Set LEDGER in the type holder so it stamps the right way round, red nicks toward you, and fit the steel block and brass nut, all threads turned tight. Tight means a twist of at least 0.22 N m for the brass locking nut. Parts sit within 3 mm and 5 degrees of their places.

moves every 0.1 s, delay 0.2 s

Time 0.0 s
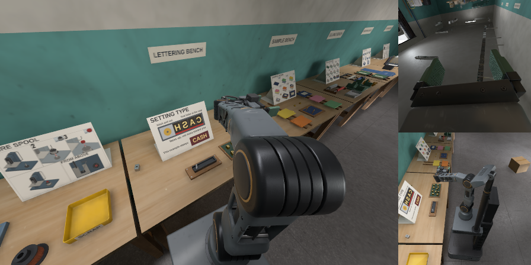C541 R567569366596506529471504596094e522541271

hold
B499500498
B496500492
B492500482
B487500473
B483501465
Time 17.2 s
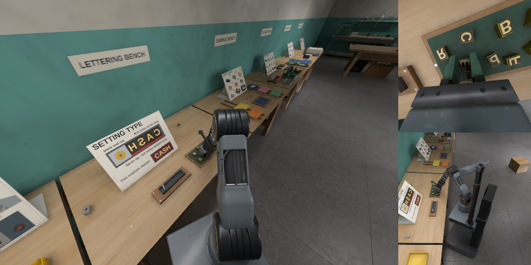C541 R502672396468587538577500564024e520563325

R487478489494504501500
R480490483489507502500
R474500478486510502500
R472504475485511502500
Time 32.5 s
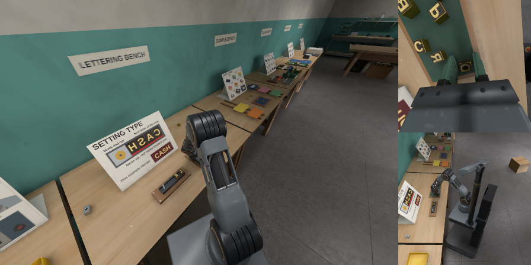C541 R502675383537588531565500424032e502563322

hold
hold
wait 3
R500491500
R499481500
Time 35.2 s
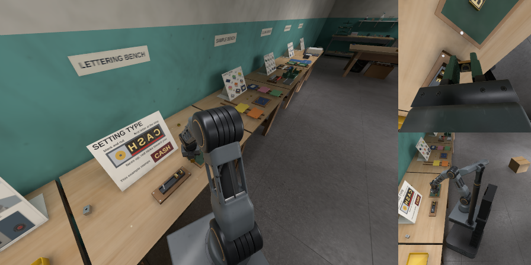C541 R487660372505598518599493513025e507552307

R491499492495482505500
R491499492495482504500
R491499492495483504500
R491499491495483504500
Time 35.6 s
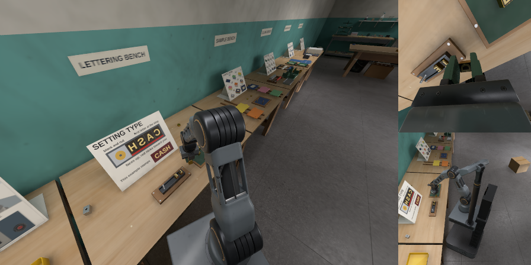C541 R483660369495599511593500537025e508551307

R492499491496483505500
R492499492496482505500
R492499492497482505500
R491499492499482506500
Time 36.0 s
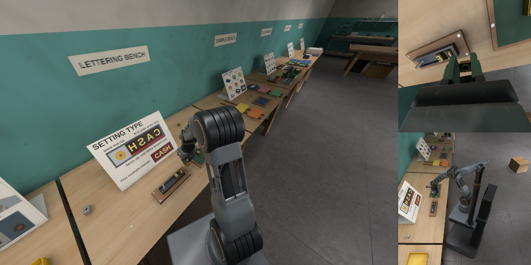C541 R479659365487599502580509559025e508551307

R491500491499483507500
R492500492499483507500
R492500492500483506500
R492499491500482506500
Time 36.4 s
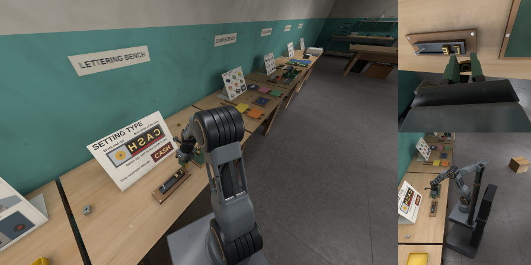C541 R474659361478597493557518580025e507552308

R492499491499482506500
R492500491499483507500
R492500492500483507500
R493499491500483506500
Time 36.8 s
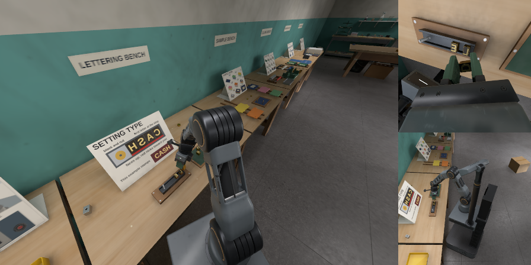C541 R471659357472595486531523592025e507552308

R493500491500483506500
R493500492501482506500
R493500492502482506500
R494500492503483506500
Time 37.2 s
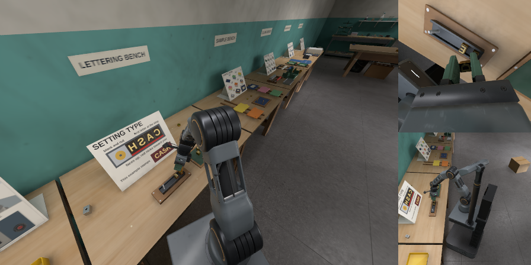C541 R467659353468592478503525597025e506553309

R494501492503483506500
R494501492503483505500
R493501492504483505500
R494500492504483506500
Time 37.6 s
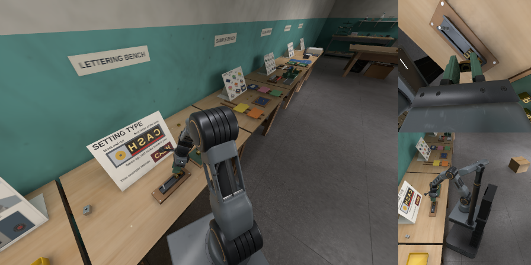C541 R464659350467590472475520595025e505553310

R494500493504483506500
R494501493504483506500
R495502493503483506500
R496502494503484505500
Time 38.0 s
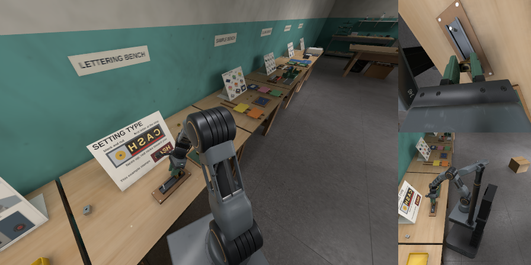C541 R461660346467589469449511585025e503554309

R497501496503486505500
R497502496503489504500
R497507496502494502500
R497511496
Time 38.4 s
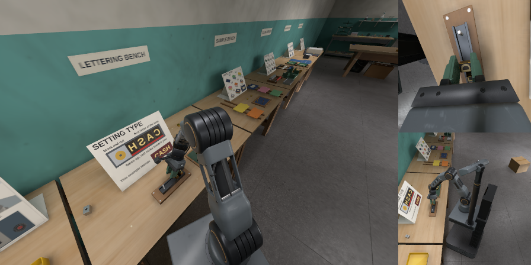C541 R459661343468588466429501570025e502554310

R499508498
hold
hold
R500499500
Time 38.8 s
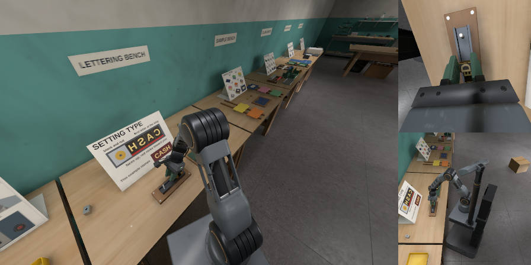C541 R458664342468588465425499566025e500556311

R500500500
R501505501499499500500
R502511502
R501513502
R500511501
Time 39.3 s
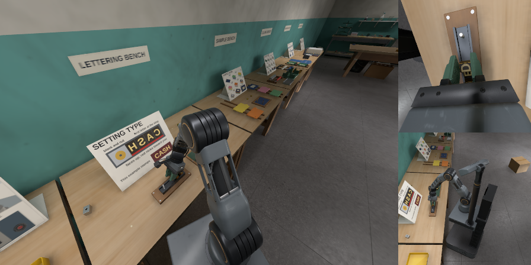C541 R458665342468588465425499566025e500556312

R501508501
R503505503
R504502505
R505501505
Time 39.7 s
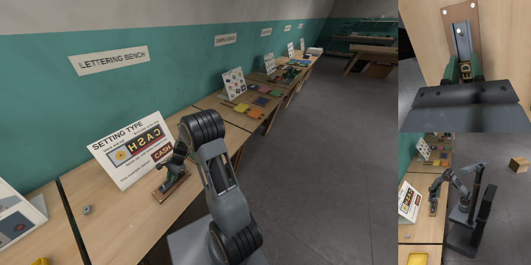C541 R459670343468588464425500566025e499559315

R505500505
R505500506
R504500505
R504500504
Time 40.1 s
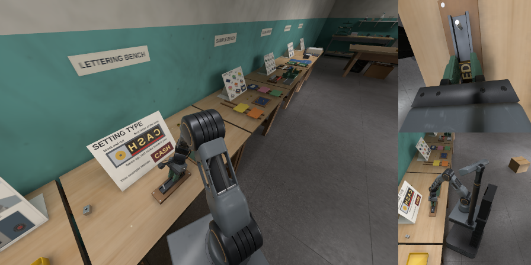C541 R461671345468588464425500566025e499560317

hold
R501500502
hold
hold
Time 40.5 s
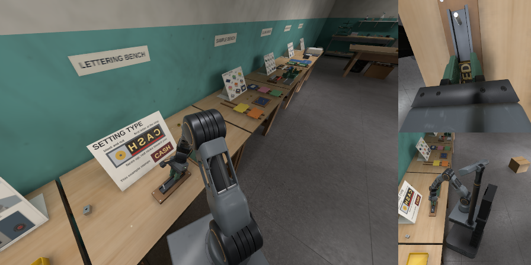C541 R462671347468588464425500566025e500560318

R501500501500500500510
R501500501500500500507
hold
hold
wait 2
